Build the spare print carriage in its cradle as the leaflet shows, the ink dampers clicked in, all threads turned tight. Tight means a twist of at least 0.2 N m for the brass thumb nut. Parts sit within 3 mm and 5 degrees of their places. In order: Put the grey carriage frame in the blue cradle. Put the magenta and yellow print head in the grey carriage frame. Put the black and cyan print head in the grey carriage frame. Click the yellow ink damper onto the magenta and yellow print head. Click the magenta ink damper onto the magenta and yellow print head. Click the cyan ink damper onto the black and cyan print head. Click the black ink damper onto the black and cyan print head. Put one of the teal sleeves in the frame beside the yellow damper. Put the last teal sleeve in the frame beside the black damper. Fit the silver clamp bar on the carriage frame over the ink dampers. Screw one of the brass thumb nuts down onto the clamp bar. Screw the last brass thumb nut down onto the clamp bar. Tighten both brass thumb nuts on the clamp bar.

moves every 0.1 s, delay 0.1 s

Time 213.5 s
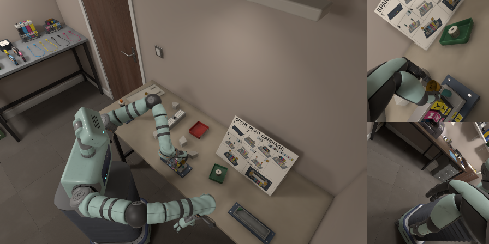C547 R499784343500600501405500468063t513502605i518577606m503577605e453722336 L496804446500600501407500464011t514477605i513445606m506462553e452724500

L499498500499531500500
hold
hold
hold
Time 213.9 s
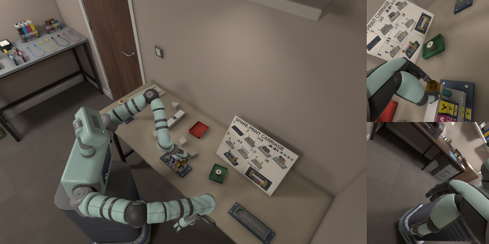C547 R500784343500600501405500468063t513502605i518577606m503577605e453722336 L496804446500600500400500491011t514477605i513445606m506462553e449725506

Lt500494498i501507498
L499497500500499500500t501500500i500501500
L499496500500493500500t500501500i500499500
L499496500500483500500t500501500i500499500
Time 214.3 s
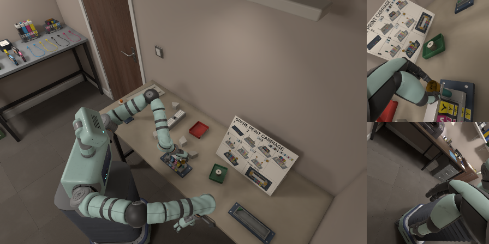C547 R499784343500600501405500468063t513502605i518577606m503577605e453721336 L496804446500600500401500486014t514479605i513444606m506462553e449724505

L499496500500467500500t500502500i500498500
L498497500500452500500t500502500i500497500
L498498500500445500500t500505500i500493500m500501504
L499498500501444500500i500495500m500500505
